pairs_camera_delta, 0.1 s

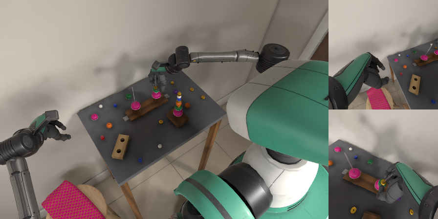R -37 -91 995, -16 79 60, -57 -57 59, 15, tips 18 25 107, 17 67 108, 7 43 71, -10 42 62, -22 40 56. L -315 71 721, 34 33 88, 59 66 -47, 13, tips 15 -27 124, 15 -66 125, 6 -44 74, -10 -40 66, -22 -39 59. Base. Camera 841, -1 -59 -81

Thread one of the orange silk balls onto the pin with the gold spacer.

R: position x=+3 y=-5 z=-3 grip=+4 thumb thumb_x=-1 thumb_y=-3 thumb_z=+0 index index_x=+0 index_y=+4 index_z=+0 middle middle_x=+0 middle_y=+0 middle_z=+3 ring ring_x=-1 ring_y=+0 ring_z=+1 little little_x=+0 little_y=+0 little_z=+1 | L: thumb thumb_x=+0 thumb_y=+0 thumb_z=+0 index index_x=-1 index_y=+0 index_z=+0 middle middle_x=+0 middle_y=+0 middle_z=+0 little little_x=+0 little_y=+0 little_z=+0 | base forward=+0 left=+0 turn_left=+0.0
